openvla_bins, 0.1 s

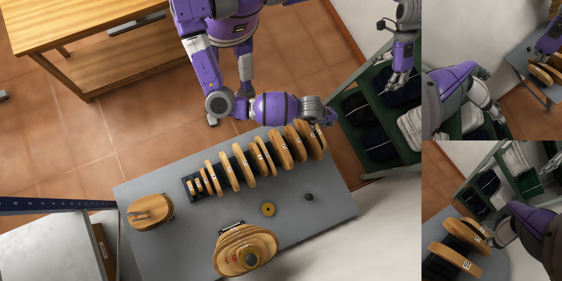R 421 -57 1042, 8 51 85, 90 -41 16, 25, tips 15 27 124, 24 67 125, 6 67 125, -10 40 67. L 611 -237 945, 0 23 97, -28 -93 23, 96, tips 15 12 123, 21 -106 124, 4 -106 125, -13 -107 122. Base. Camera 1187, 0 -23 -97

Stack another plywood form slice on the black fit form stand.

134 129 134 131 129 130 67 128 128 128 128 128 128 128 128 128 128 128 128 128 128 128 128 128 128 255 128 128 128 128 128 128 128 128 128 128 128 128 128 128 128
